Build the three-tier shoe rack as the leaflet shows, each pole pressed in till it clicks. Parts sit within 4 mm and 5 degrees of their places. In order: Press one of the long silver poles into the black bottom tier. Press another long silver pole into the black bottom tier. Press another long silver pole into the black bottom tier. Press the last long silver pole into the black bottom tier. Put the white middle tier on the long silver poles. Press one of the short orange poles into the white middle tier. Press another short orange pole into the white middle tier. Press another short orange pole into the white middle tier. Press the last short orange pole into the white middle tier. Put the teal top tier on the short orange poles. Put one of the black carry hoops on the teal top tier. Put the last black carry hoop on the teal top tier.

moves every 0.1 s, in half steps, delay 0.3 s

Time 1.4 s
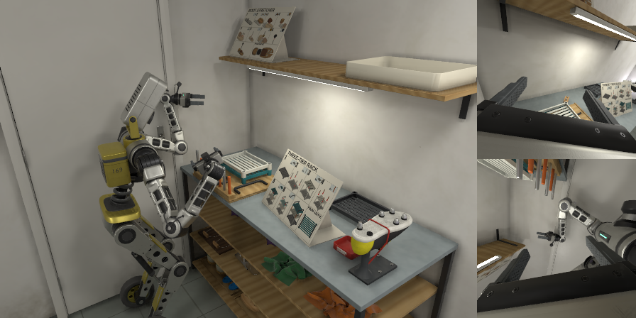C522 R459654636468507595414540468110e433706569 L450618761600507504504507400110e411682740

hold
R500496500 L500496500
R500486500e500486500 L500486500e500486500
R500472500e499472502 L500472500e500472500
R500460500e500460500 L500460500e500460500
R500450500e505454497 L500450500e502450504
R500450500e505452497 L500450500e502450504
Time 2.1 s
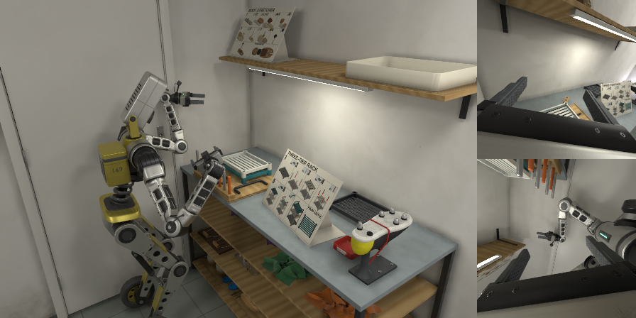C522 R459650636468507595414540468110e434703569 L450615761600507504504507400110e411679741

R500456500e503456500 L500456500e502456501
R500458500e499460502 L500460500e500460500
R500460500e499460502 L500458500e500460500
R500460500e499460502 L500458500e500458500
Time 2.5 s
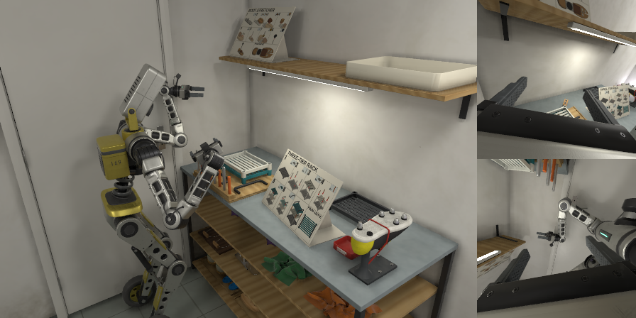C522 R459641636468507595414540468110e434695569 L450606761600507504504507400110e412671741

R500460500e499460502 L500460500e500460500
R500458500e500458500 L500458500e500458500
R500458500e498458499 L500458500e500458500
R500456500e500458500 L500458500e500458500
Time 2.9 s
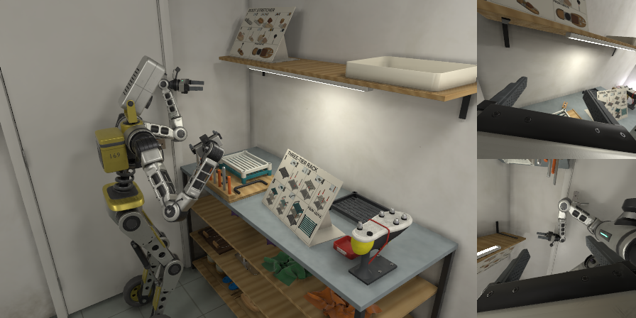C522 R459632636468507595414540468110e434686569 L450597761600507504504507400110e412662741

R500458500e500458500 L500460500e500460500
R500466500e494462501 L500466500e500464497
R500480500e490472502 L500478500e497476495
R500492500
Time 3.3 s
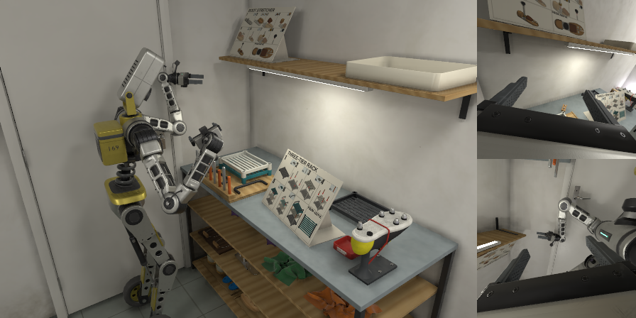C522 R459622636468507595414540468110e434675569 L450587761600507504504507400110e411651741

hold
L500500500
hold
hold
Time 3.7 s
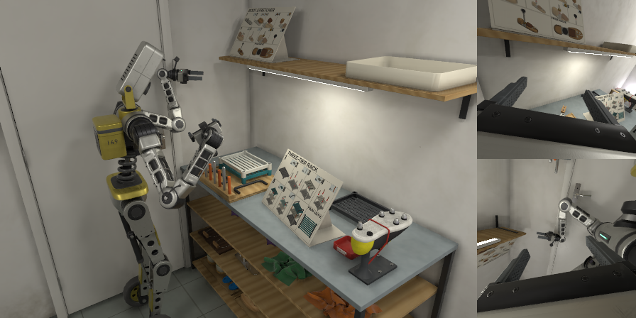C522 R459620636468507595414540468110e433672569 L450584761600507504504507400110e411648740

hold
R500496503502500501500
R501490506505500504500
R502482510508500509500
R507472514513498513500
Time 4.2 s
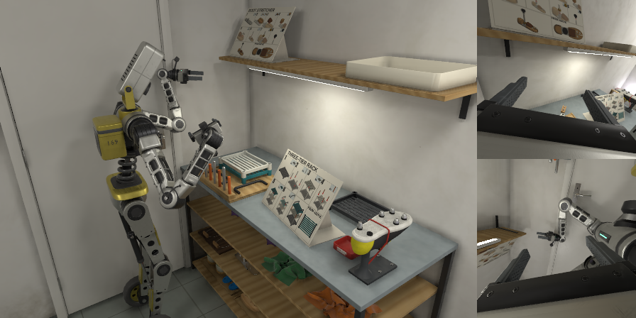C522 R459619636468507595414540468110e433672569 L450584761600507504504507400110e411648740

R509464518516498518500
R512456520519498524500
R515448523523498529500e513502513
R519442524525496533500e514500514
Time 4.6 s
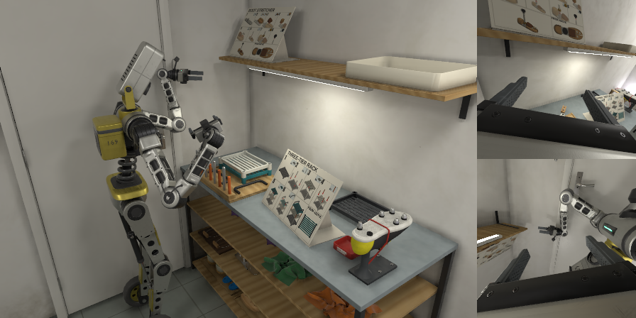C522 R460614639467496594411535471110e435672571 L450584761600507504504507400110e411648740

R525436523528494539500e518502520
R531432523530492543500e519504524
R536430522530490548500e520502527
R543428523530488555500e523500529
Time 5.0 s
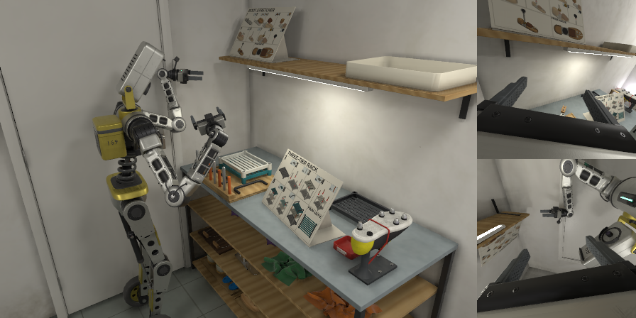C522 R463603644468475591406520473110e438672574 L450584761600507504504507400110e411648740

R551430524529484560500e524500530
R558436527528482564500e527498533
R567444532527480568500e526498534
R575454538526478573500e528496536
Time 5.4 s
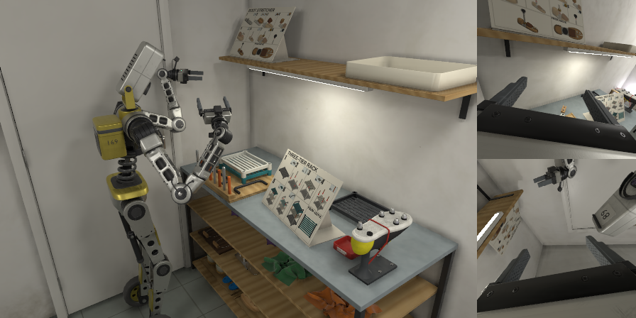C522 R471588649476445580406491466110e443672579 L450584761600507505504507400110e411648740

R578466546521476575500e528492536
R581480556517476576500e529488537
R582494567515474580500e529486537
R579510578512474580500
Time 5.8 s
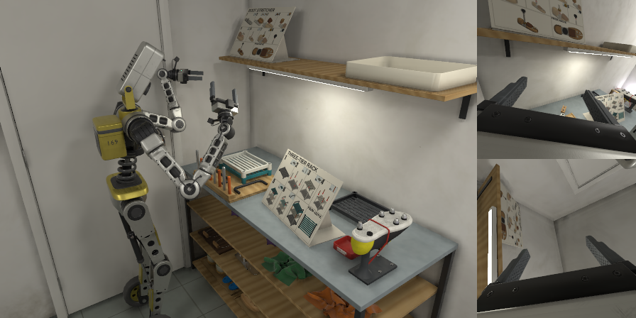C522 R488576657501423564432452444110e450671589 L450584761600507505504507400110e411648740

R574526587506476580500
R566542593504478581500
R555558597501480581500
R545572599497482583500e528472536
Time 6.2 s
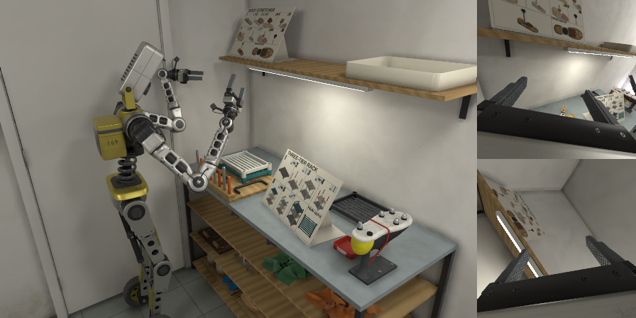C522 R503577671530426560472433431110e455668595 L450584761600507505504507400110e411648740

R536582597492484582500e530464533
R527590590491486580500e530462533
R517596584488490581500e527460533
R507598573486494579500e527456533
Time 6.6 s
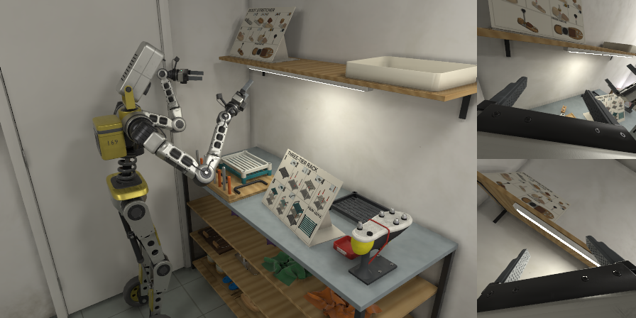C522 R514589692558453566524432430110e461663603 L450584761600507505504507400110e411648740

R497598560485498578500e526454532
R489598545482502576500e524452530
R482590532478506570500e521450531
R475580518478508565500e518452528
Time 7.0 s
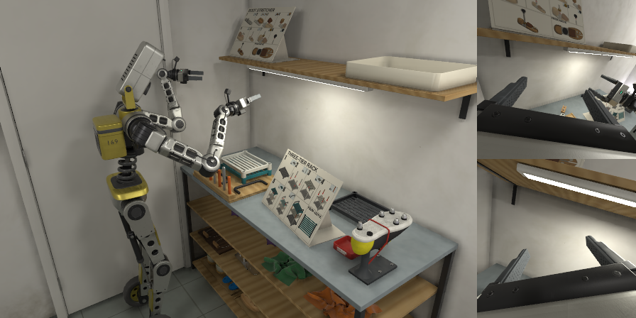C522 R518610708569496572563454438110e467655611 L450584761600507505504507400110e411648740

R471570507477510559500e515454526
R468560497477512553500e513454521
R466550490476514548500e512454520
R467538486478514539500e509462518
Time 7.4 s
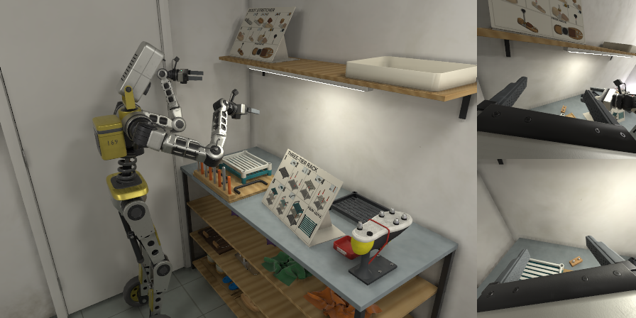C522 R513628715563541566577481439110e471646617 L450584761600507504504507400110e411648740

R471530484480512533500e506468515
R476522482483510527500e504474511
R479514485486508520500e504476508
R485510487489506514500
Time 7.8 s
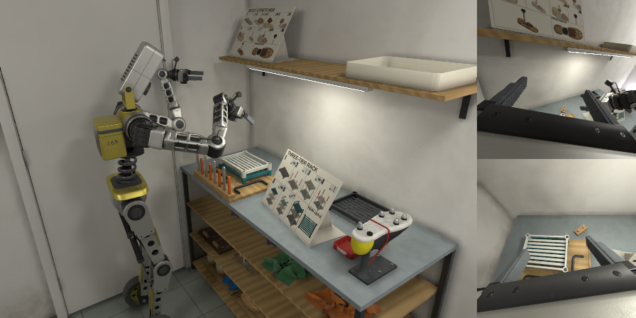C522 R506638712551569552574496433110e474637621 L450584761600507504504507400110e411648740

R491506492492504509500
R495502496496502505500
hold
hold
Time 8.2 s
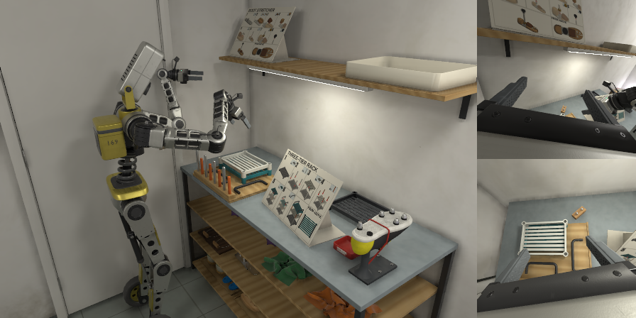C522 R502641709543580542570500429110e475632623 L450584761600507504504507400110e411648740

hold
B500500497
B500500490
B500500482
B500500475
R501500498 L501500498 B500500467
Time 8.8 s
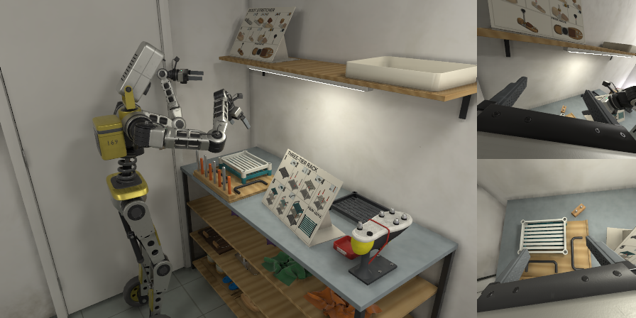C522 R502641709542581541570500428110e474632623 L450584761600507504504507400110e411648740

B500500460
R500500497 B500500453
R500500497 L501500498 B500500447
B500500441
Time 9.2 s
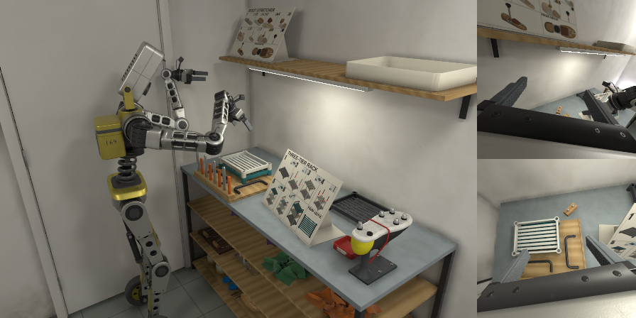C522 R506641699545581538564500424110e472632616 L458584755600507497497507400110e417648737

R501500498 B500500436
B500500431
B500500427
L500500497 B500500423
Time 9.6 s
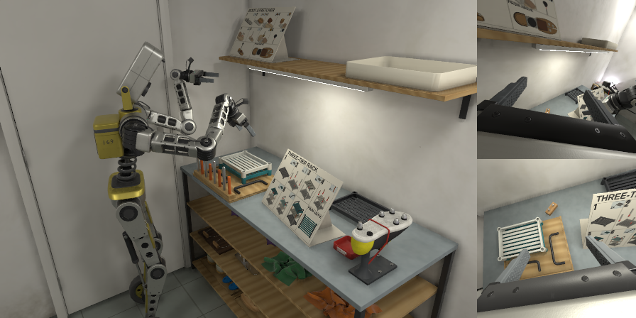C522 R511641676550581530552500415110e465632599 L472584739598507482481507402110e429648728

B500500420
B500500417
R498500499500502500500 L500498500 B500500416
B500500415
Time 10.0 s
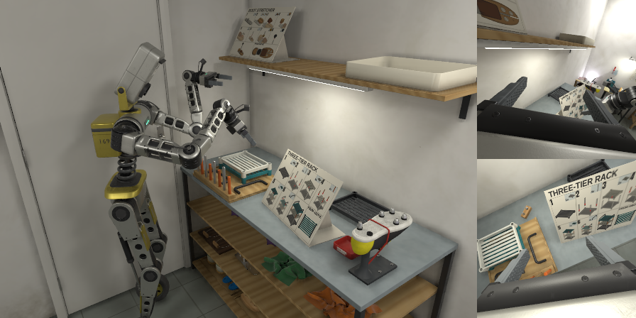C522 R512641644556581519532500405110e450632579 L488584714592507461461507408110e443648712

B500500415
B500500415
B500500416
B500500418
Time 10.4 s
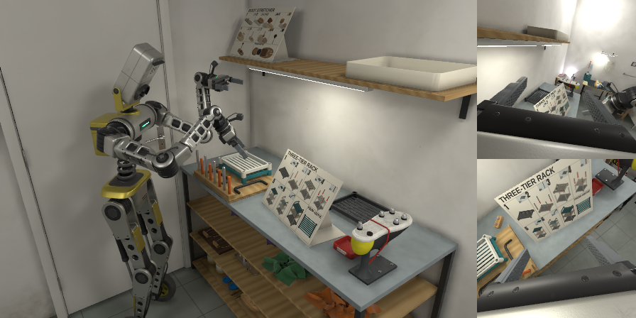C522 R505641608559581504507500400110e429632560 L499584681579507440439507421110e455648691

B500500421
B500500425
B500500429
R502500501 B500500433
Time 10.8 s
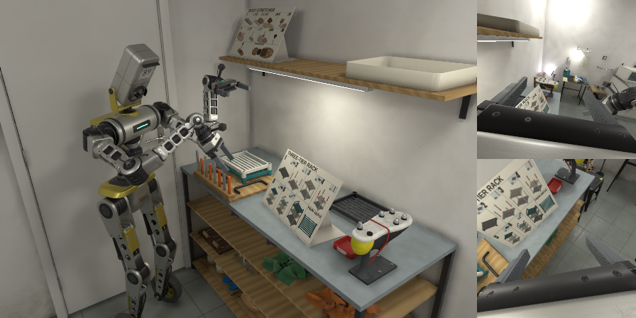C522 R489641575558581490482500402110e403632547 L501584647562507422421507438110e461648667

B500500438
L500500503 B500500444
B500500450
B500500456
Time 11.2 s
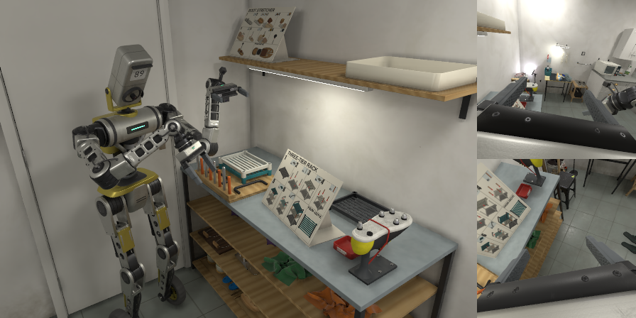C522 R467641548554581476459500409110e375632541 L495584615542507409409507459110e461648642

B500500463
R502500501 B500500471
B500500478
R502500501500498500500 B500500486
